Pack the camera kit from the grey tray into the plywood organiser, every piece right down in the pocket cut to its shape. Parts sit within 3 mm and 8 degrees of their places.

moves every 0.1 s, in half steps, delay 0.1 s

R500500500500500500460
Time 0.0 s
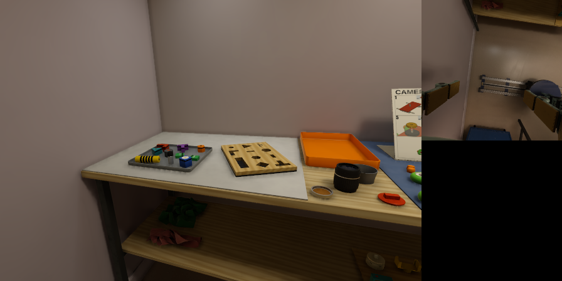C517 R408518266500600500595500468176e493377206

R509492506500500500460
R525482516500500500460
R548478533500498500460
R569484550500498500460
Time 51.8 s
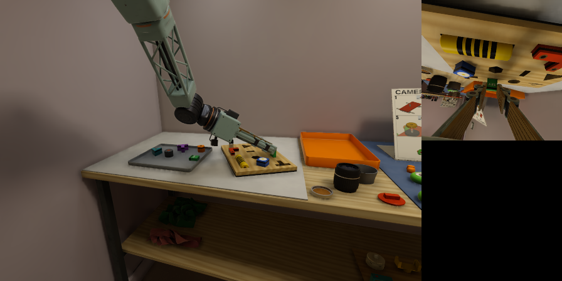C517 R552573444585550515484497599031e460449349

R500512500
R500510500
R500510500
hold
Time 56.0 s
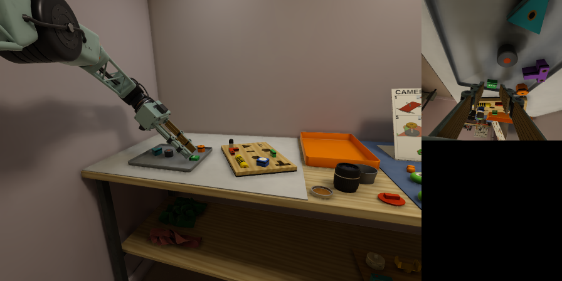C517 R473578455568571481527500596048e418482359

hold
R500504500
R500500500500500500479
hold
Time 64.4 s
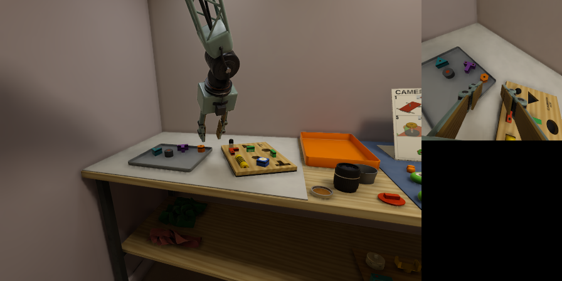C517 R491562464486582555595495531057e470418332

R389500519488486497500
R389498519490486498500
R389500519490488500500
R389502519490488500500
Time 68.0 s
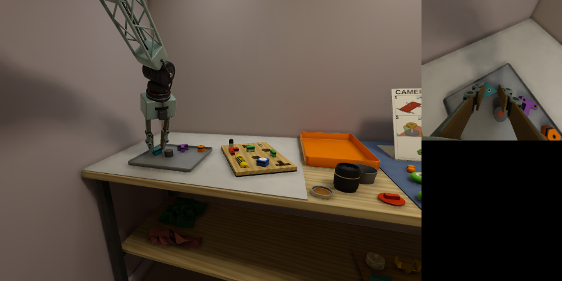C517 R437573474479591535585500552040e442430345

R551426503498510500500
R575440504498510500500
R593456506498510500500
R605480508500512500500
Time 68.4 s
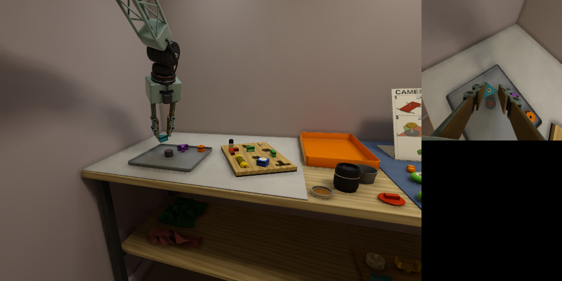C517 R450558474482592536589500545040e449425341

R607492507500512500500
R609498507502512500500
R609500507502512498500
R609500505500512498500
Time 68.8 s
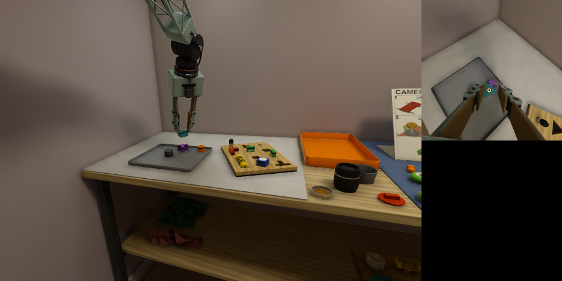C517 R473556475484592536593501538040e462429341

R607502507500512498500
R607502507502514498500
R607498507502514498500
R607500507502512498500
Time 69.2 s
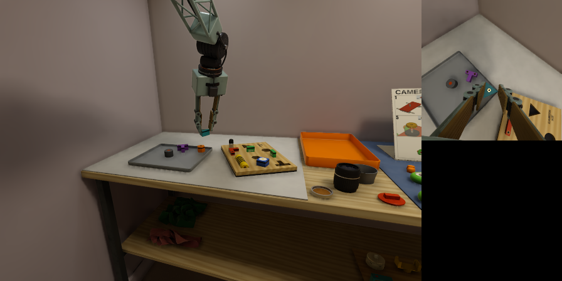C517 R497556476487592538596501529040e473437340

R609504507502512498500
R607504507502512498500
R607508509503512497500
R603520508503512497500
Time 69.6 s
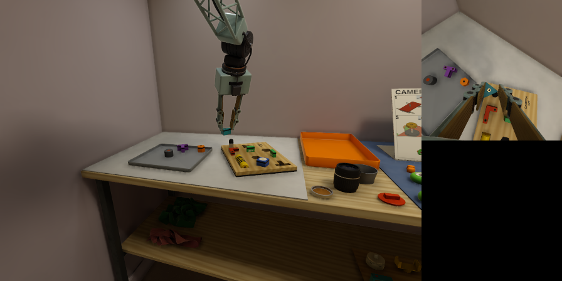C517 R518556477490592538598501522040e483446340

R595532506504512499500
R562546505504510499500
R530556504504506499500
R507548504503504497500
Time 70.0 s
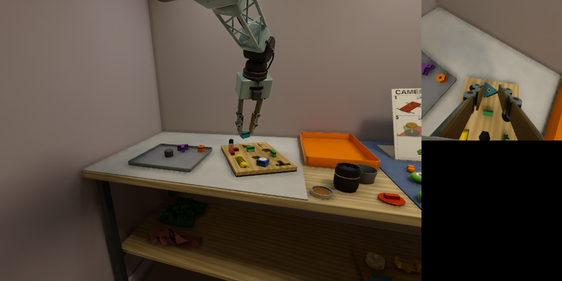C517 R538564478493591540599502514040e493464340

R502534500
R498514500
hold
hold
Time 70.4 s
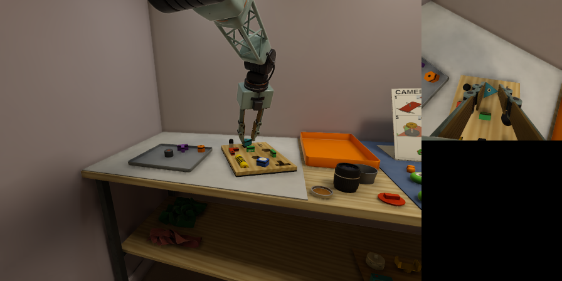C517 R539570478495591541599500512040e493464341

hold
R500502502
R500506502
R498510502498500500500
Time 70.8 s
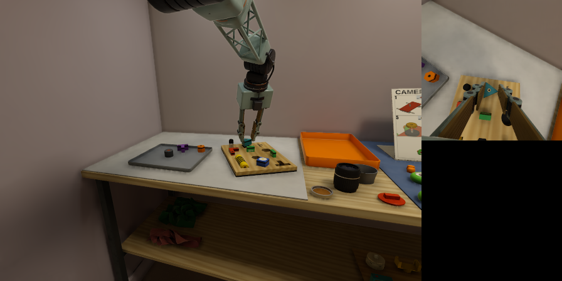C517 R538570478495591541599500512040e493465341

R498510502
R500510500500500500500
R500512498
R500512500
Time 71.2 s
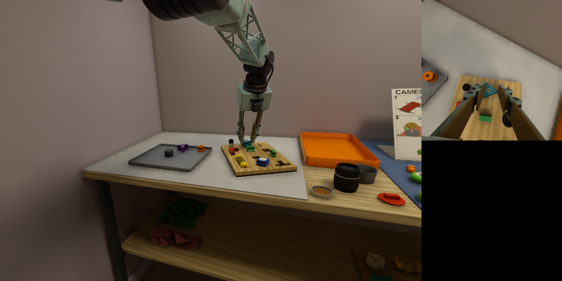C517 R538573479495592540599500512040e493468341

R500510500
R500510500
R500508500
hold
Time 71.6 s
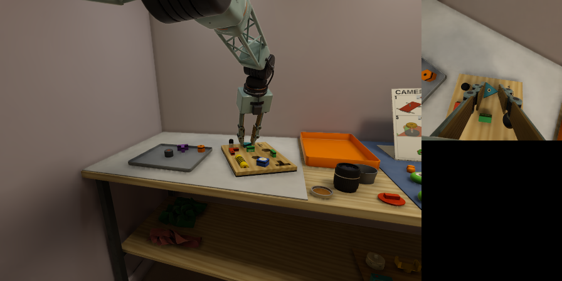C517 R538575479495592540599500512040e493469342

hold
R500502500500500500510
R500502500500500500507
hold
hold
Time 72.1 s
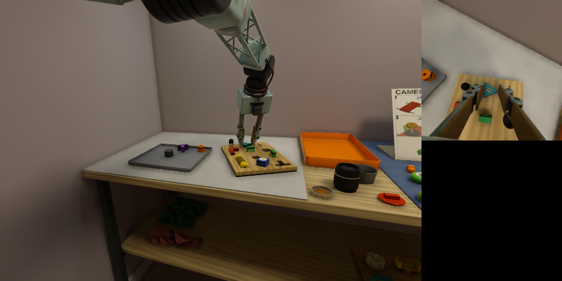C517 R538575479495592540599500512048e493469342

hold
hold
R500480500
R496456501
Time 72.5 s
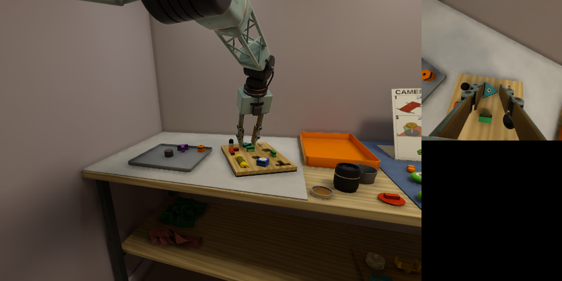C517 R538575478495592540599500512047e493469342

R484436499498498500500
R466436499494498499500
R433454498490496498500
R408476498490496498500
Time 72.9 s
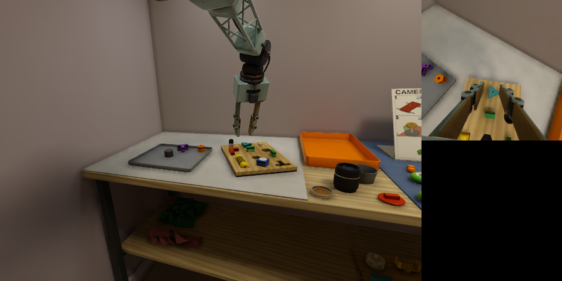C517 R530561479495593538599500514047e488458342

R397492496488494497500
R395496494488494497500
R395500495488494499500
R398504496486494499500
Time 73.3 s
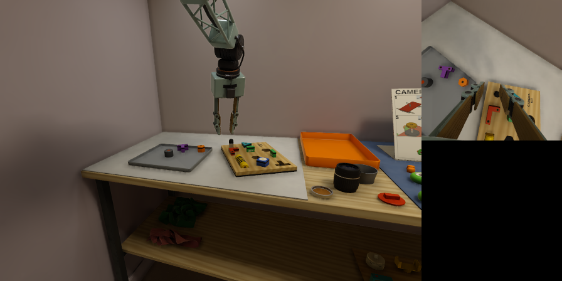C517 R510560478495595532598499518047e477450343

R403516495486494499500
R409526497488494499500
R429534497490496500500
R453540498494496501500
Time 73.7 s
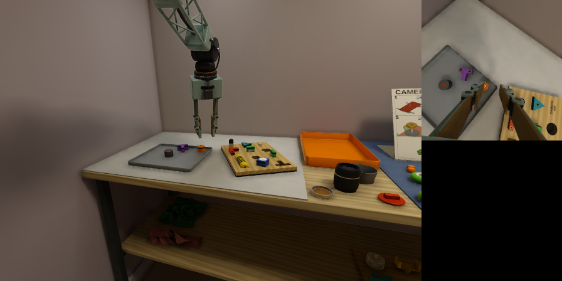C517 R488565477496597523598499522047e463451348

R476536499496496501500
R490522500
R498512500498500502500
hold
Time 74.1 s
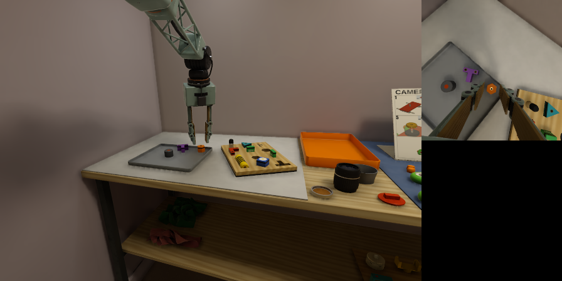C517 R485571477495598520597500523047e461455350

hold
hold
R502514502
R502528502
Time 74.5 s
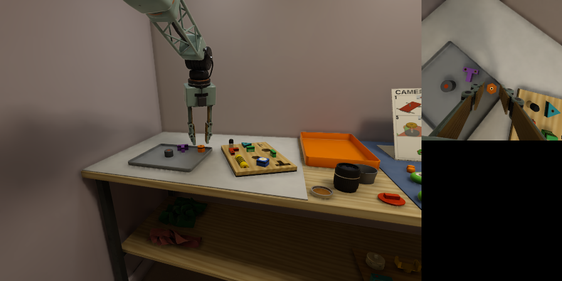C517 R485571477495598520597500523047e461456350

R502530502
R500518500
hold
hold
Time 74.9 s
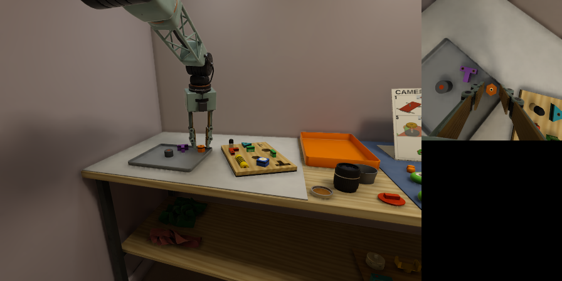C517 R485576477495598520597500523047e462460351

hold
R500500500500500500479
hold
hold
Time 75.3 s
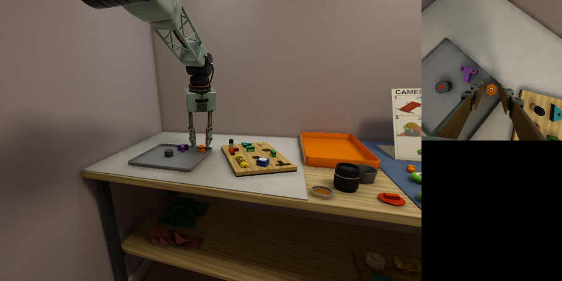C517 R485576477495598520597500523046e462459351

hold
hold
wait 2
R500500500500500500494
hold
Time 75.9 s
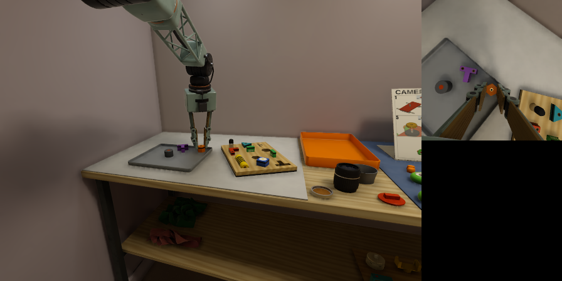C517 R485576477495598520597500523030e462459351

hold
hold
hold
R505478495500506500500
R517458489500512500500
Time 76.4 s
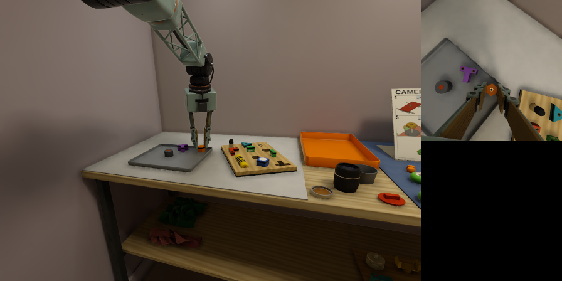C517 R486575477495598520598500521030e462458350

R540444474498518500500
R566454461498524500500
R583468448498526502500
R590480444498526502500
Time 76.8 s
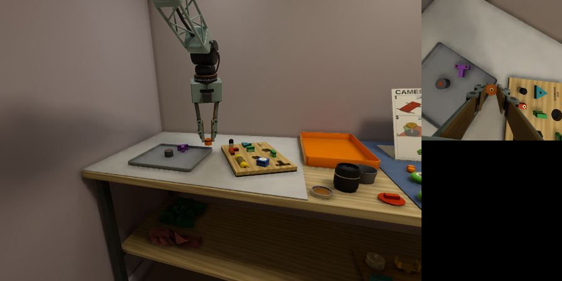C517 R499565469499598521600500505030e467444345

R592494444496526499500
R592496444497528497500
R592498442498528498500
R592502442498526500500
